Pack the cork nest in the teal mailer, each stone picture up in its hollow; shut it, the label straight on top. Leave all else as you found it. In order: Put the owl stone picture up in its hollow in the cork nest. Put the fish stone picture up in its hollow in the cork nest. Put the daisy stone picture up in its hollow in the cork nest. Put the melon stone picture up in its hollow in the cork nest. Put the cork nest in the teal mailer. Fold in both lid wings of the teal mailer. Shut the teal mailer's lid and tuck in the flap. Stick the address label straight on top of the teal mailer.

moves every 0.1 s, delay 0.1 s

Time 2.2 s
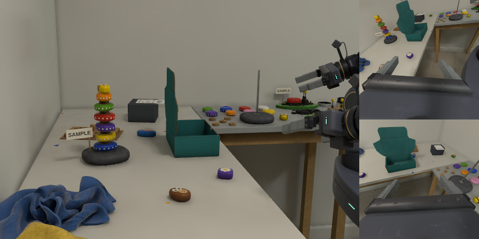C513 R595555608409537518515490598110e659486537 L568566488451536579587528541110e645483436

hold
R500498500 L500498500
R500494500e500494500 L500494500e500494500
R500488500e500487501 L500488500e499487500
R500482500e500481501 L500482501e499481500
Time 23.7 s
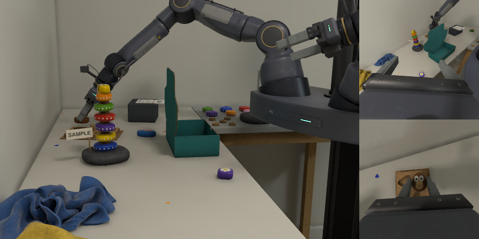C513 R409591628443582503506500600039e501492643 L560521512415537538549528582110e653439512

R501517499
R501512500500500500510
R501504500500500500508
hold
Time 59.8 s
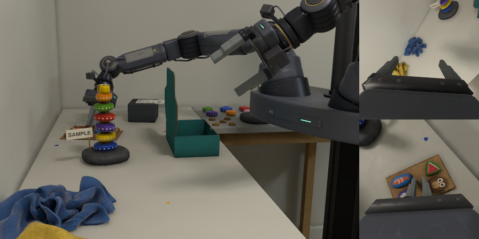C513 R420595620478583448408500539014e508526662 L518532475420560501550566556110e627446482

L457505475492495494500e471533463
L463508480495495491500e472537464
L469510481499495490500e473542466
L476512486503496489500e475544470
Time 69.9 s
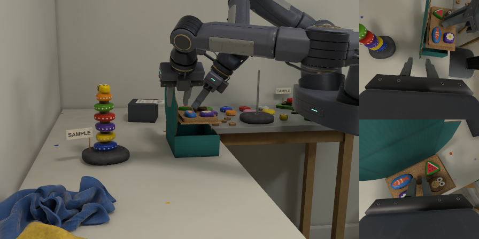C513 R509572588445583513523500597014e550475642 L495559543489583555598500519034e576517486

R501503501
hold
hold
hold
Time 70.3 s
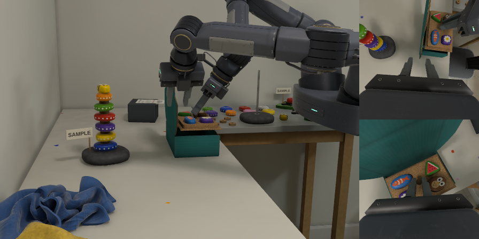C513 R509575588445583513523500597014e548477641 L495559543489583555598500519034e576517486

hold
hold
L501499502
hold
L501499502
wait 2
R495500502
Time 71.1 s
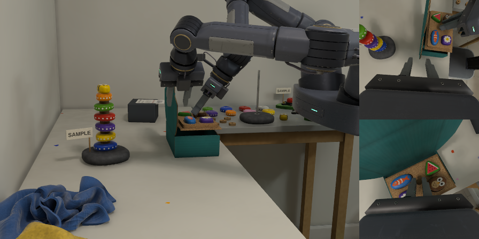C513 R509575588445583513523500597014e548477641 L495559544489583555598500519034e576517486

R489503503
R491505503500499500500
R498507501
R501507501
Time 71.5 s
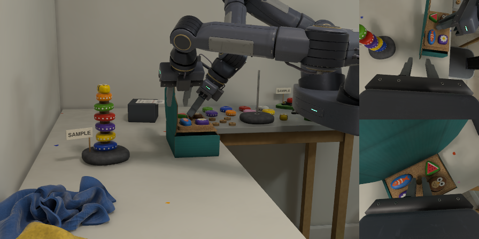C513 R506577589446583512522500598014e548479642 L495559544490583555598500519034e576517486

R501509500500500501500
R501516501
R501523501
R501525501
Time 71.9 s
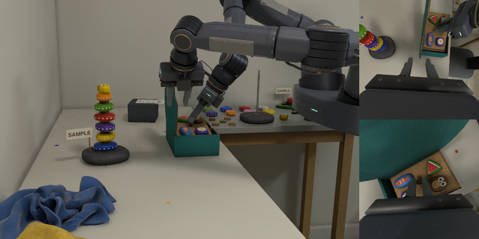C513 R506583588445582513522500598016e546482640 L496559544489583555598500519034e576517486

R501524501
R503525502
R502525502
R501520502
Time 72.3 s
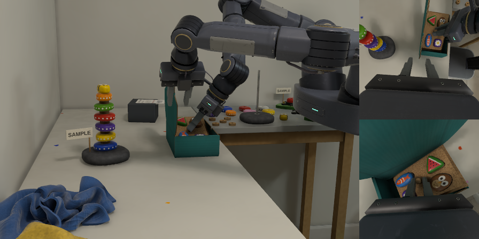C513 R506589588443581513522500597017e544487637 L496559544489583555598500519034e576517487

hold
hold
R501520502
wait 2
R501511502
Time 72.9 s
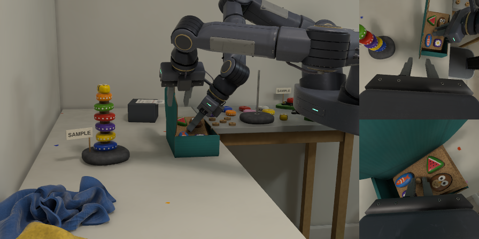C513 R506589588443581515523499597017e544487636 L496559544489583555598500519034e576517487

R501502502
R501493502e500497511
R501483502
R501475501
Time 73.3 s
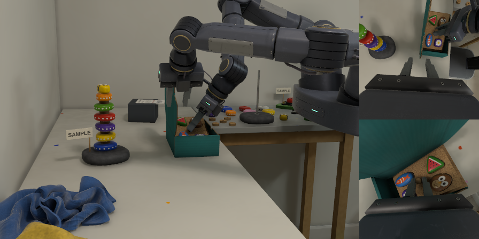C513 R506588588445583513522499598017e544487638 L495560544490583555598499519034e576517487

R502475499
R502479498
R502484498500501500500
R502490499
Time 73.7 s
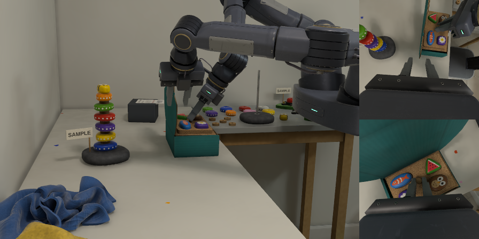C513 R506579588445583512522500598015e547481641 L495559544489583555598500519034e576516486

R501495500
R501497500500500501500
R501498500
hold
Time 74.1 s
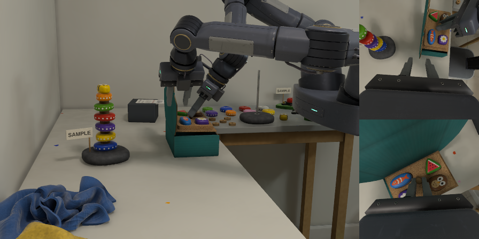C513 R506577588445583513523500597015e547479641 L495559544489583555598500519034e576516486

hold
hold
R501500501499500499500
R501501501498500498500
R501502501497500498500
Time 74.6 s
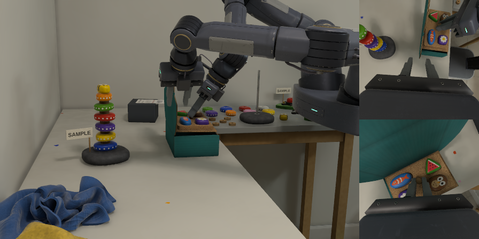C513 R506577588446583512523501597015e547480641 L495559544489583555598500519034e576516486

R501503501
R502504501499500499500
R502506500
R501506501
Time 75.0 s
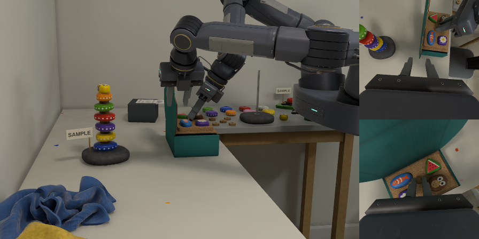C513 R506579588448585510523503597015e547481643 L495559544489583555598500519034e576516486

R501506501
R501506501
R501505500
R501502500
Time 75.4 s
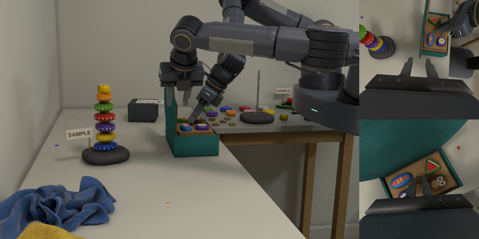C513 R506583588448585510523503597015e546483642 L495559544489583555598500519034e576516486

hold
hold
R502507501
R501515501
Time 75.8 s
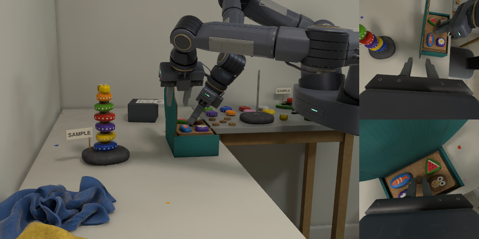C513 R506584588448585510523503597015e545483641 L495559544489583555598500519034e576516486

R501519501
R501517501
R501514501
R501511501
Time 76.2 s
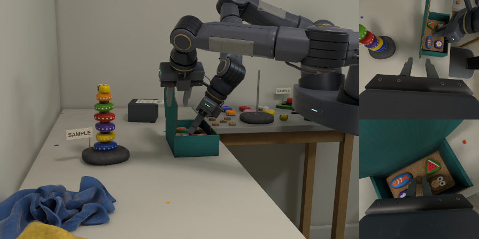C513 R506592588448585510523503597015e544488639 L495559544489583555598500519034e576517486

R501508501
R501506501
R501503500
hold
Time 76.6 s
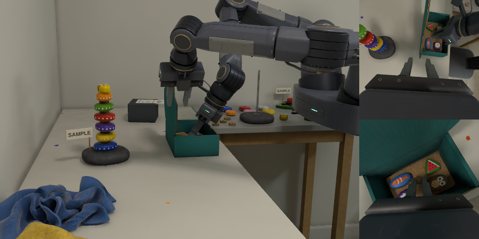C513 R506596588448585510523502597015e542491638 L495559544489583555598500519034e576516486

hold
R501501500499500500510
R501501500499500500509
hold
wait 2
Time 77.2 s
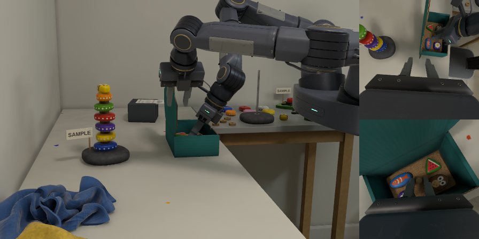C513 R506596588448585510523503597025e542492638 L495559544489583555598500519034e576517486

hold
R502491501
R503478501
R506465500
